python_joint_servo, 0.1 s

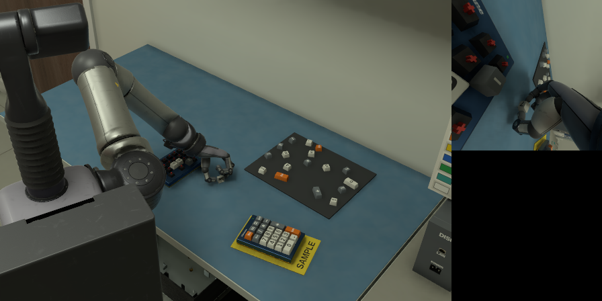R joints 115 0 -40 110 -24 -23 81, 287 -456 804, -49 0 -87, 0 -100 0, 12, tips 14 22 90, 15 57 92, 5 37 63, -8 34 56. Torso joints 723. Base. Camera -682 65 1787, 68 -38 -62, -48 -88 1
arm.servo_j([2.007, -0.004, -0.695, 1.917, -0.420, -0.400, 1.405])
arm.gripper.move(0.012)
arm.move_thumb(0.014, 0.022, 0.090)
arm.move_index(0.015, 0.057, 0.092)
arm.move_middle(0.005, 0.037, 0.063)
arm.move_ring(-0.008, 0.034, 0.056)
torso.move(0.723)
base.move(0.000, 0.000, 0.000)

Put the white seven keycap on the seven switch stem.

arm.servo_j([2.006, -0.004, -0.695, 1.917, -0.419, -0.398, 1.406])
arm.gripper.move(0.011)
arm.move_thumb(0.014, 0.024, 0.090)
arm.move_index(0.015, 0.054, 0.092)
arm.move_middle(0.005, 0.037, 0.062)
